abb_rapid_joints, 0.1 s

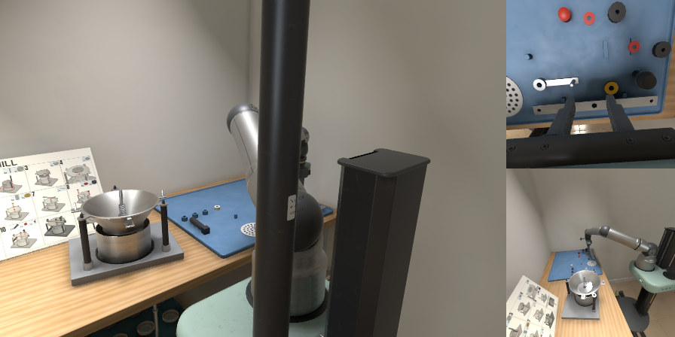R joints 20 68 -59 71 57 71 -78, 466 -484 94, 0 0 -100, 0 -100 0, 44. Torso joints 590. Base. Camera -353 437 567, 72 -63 -29, -65 -76 2
MoveAbsJ [19.7,67.8,-58.9,70.8,56.8,71.1,-78.4], vmax, fine, tool0;
g_MoveTo 44.4;
Set_torso [589.5];
Set_base [0.0,0.0,0.0];

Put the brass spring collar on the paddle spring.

MoveAbsJ [25.0,70.5,-57.8,64.3,57.3,72.4,-80.3], vmax, fine, tool0;
Set_base [0.0,0.2,0.0];
